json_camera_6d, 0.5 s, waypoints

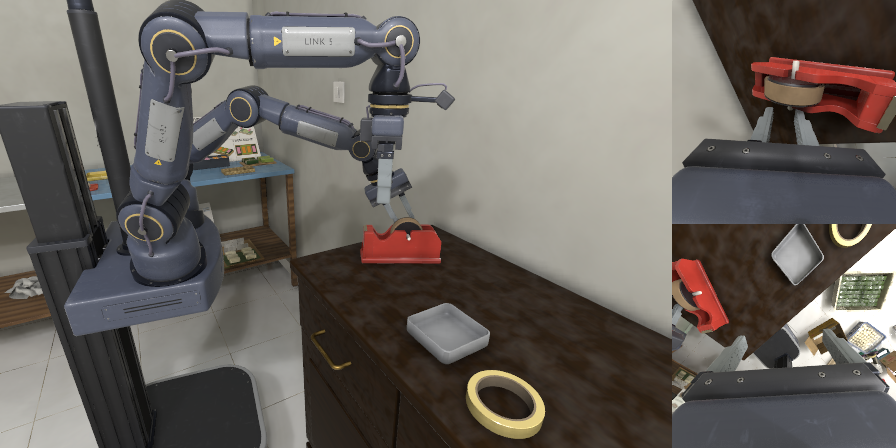R 86 -68 639, 0 93 38, -15 37 -91, 110. L 180 -16 969, 49 81 33, -87 45 20, 30. Base. Camera 457, 0 -92 -38
{"right": {"position": [0.086, -0.068, 0.639], "rotation": [0.988, 0.061, -0.142, -0.154, 0.374, -0.914], "gripper": 0.110}, "left": {"position": [0.180, -0.016, 0.969], "rotation": [-0.014, 0.385, -0.923, -0.870, 0.450, 0.201], "gripper": 0.030}, "base": [0.000, 0.000, 0.000]}

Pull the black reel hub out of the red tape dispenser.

{"right": {"position": [0.086, -0.068, 0.639], "rotation": [0.988, 0.062, -0.142, -0.154, 0.374, -0.914], "gripper": 0.110}, "left": {"position": [0.185, 0.011, 0.981], "rotation": [-0.014, 0.385, -0.923, -0.869, 0.452, 0.202], "gripper": 0.030}, "base": [0.000, 0.000, 0.000]}
